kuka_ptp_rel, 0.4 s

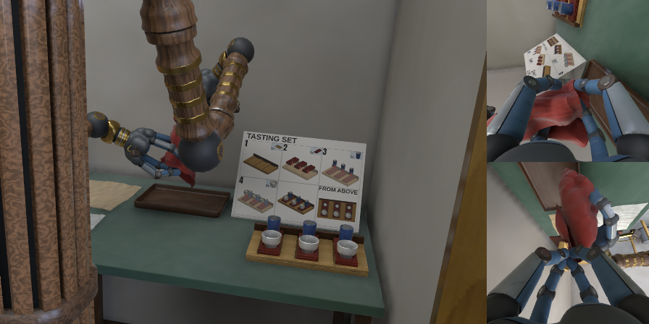R joints 21 19 -15 110 50 -114 -104, 641 -138 329, 11 63 -77, -60 66 45, 0, tips 0 -9 179, 13 3 179, -4 10 178, -13 1 180. L joints -34 -1 16 98 57 -61 -21, 594 -139 179, 29 -86 -42, -76 6 -64, 41, tips 0 31 179, 30 0 179, 0 -30 179, -30 0 179. Torso joints 561. Base. Camera -776 -558 617, 95 14 -28, 17 -98 6

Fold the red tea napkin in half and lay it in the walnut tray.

L: PTP_REL {A1 0.40, A2 -0.84, A3 0.25, A4 1.44, A5 0.21, A6 -0.85, A7 0.23}
L: GRIP(41.5)
